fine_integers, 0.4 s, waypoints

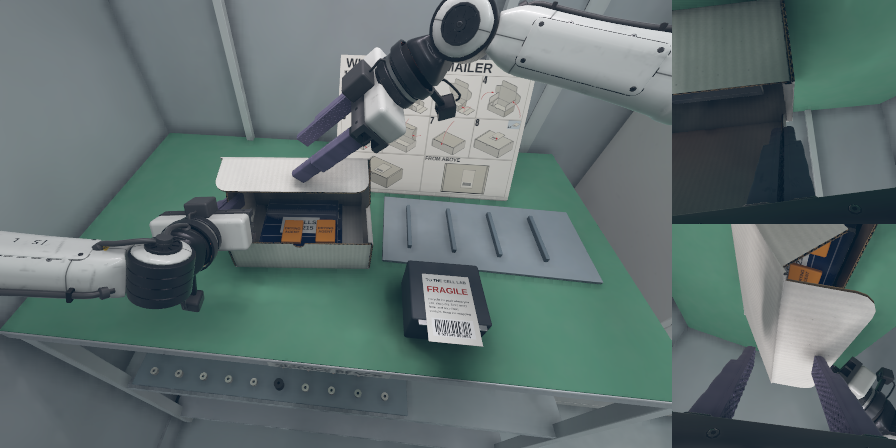R 544 48 1094, 14 70 -70, -98 3 -18, 66. L 559 186 980, 90 0 -45, -1 100 -3, 2. Base. Head 0 48. Camera 149 0 1371, 67 0 -74, 0 -100 0
54403,4755,109399,-17426,16635,5411,6646,55936,18573,98020,-280,20320,-208,207,0,0,0,-8,8364

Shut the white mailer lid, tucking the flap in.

54462,4759,109336,-17378,16636,5377,6639,55211,18492,97804,-279,21087,-288,2206,1,-6,-3,-10,8360
